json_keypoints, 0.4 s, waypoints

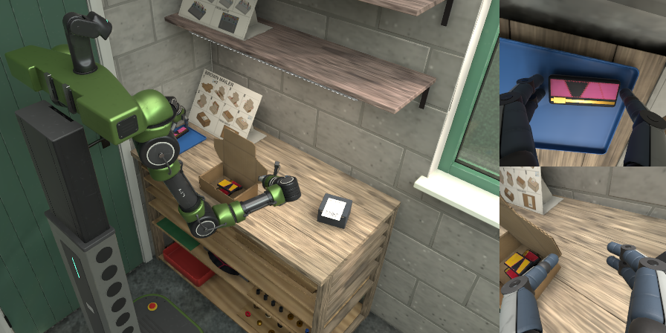R 623 -250 1028, 72 46 -53, 54 -84 0, 72, tips 0 -46 146, 12 44 147, -12 44 147. L 707 487 884, 2 14 -99, 100 9 4, 114, tips 0 66 146, 12 -65 147, -12 -65 147. Camera -544 -1165 2274, 58 53 -62, 67 -74 0
{"right": {"points": [536.8, -304.8, 1091.0, 598.2, -211.3, 1027.7, 647.6, -289.1, 1027.8], "thumb": [0.0, -45.7, 145.8], "index": [11.5, 43.6, 146.6], "middle": [-11.5, 43.6, 146.7]}, "left": {"points": [704.0, 470.1, 1003.2, 773.2, 492.9, 886.8, 640.3, 480.6, 882.1], "thumb": [0.0, 65.9, 146.2], "index": [11.5, -64.8, 146.9], "middle": [-11.5, -64.7, 147.2]}}

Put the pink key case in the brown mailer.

{"right": {"points": [537.2, -304.7, 1090.7, 598.6, -211.1, 1027.5, 648.0, -289.0, 1027.5], "thumb": [0.0, -45.6, 145.8], "middle": [-11.5, 44.0, 146.7]}, "left": {"points": [703.7, 470.0, 998.4, 768.8, 493.0, 879.0, 633.6, 480.4, 880.1], "thumb": [0.0, 67.1, 145.9], "index": [11.5, -65.8, 146.1], "middle": [-11.5, -66.3, 146.8]}}
